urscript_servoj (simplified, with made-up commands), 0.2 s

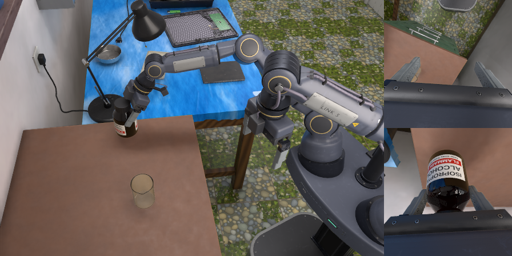R joints 49 46 35 51 -31 49 -21, 632 -583 104, 55 -5 -83, 10 100 0, 82. L joints -49 46 -5 35 -12 113 42, 439 -85 360, 0 0 -100, 0 100 0, 110. Torso joints 581. Camera 846 293 999, -33 -59 -74, -88 47 2
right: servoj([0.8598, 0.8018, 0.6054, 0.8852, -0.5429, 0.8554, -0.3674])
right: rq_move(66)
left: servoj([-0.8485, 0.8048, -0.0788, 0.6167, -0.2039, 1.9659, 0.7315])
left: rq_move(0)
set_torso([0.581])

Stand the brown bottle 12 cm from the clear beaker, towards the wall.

right: servoj([0.8575, 0.7940, 0.6082, 0.8754, -0.5383, 0.8692, -0.3705])
right: rq_move(89)
left: servoj([-0.8486, 0.8049, -0.0788, 0.6173, -0.2039, 1.9651, 0.7317])
